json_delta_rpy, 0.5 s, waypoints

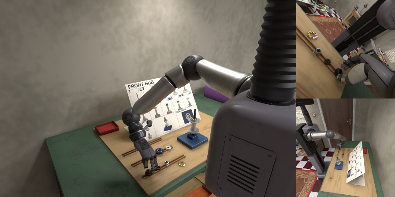R 386 -46 47, 0 0 -100, -99 16 0, 22, tips 13 22 104, 20 55 105, 6 57 105, -8 36 48. Base. Camera -14 343 549, 67 -65 -37, -70 -72 -1

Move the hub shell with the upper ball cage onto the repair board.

{"arm": {"position": {"x": 3.2, "y": -122.2, "z": 96.5}, "rotation": {"roll": -0.3, "pitch": 0.0, "yaw": -30.3}, "grip": 0.83, "thumb": {"thumb_x": 0.0, "thumb_y": -22.0, "thumb_z": 0.0}, "index": {"index_x": 0.0, "index_y": 24.4, "index_z": 0.1}, "middle": {"middle_x": 0.0, "middle_y": 22.0, "middle_z": 0.0}, "ring": {"ring_x": 0.0, "ring_y": -2.1, "ring_z": 7.1}}, "base": {"forward": 0.1, "left": -0.1, "turn_left": 0.0}}
